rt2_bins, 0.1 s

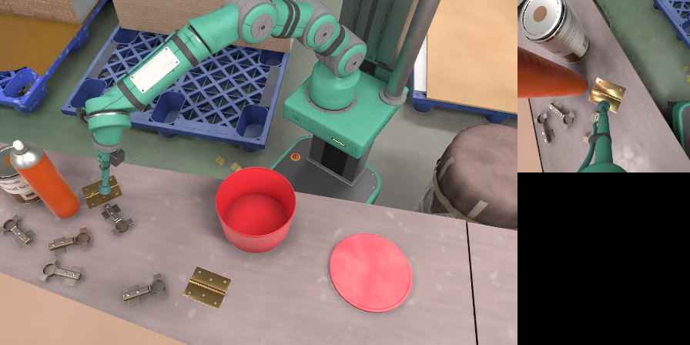R 774 -294 921, 22 -22 -95, -97 -15 -19, 40. Camera 981 400 1868, -45 -34 -82, -61 79 1

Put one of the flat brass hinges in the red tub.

0 129 127 122 128 128 128 255
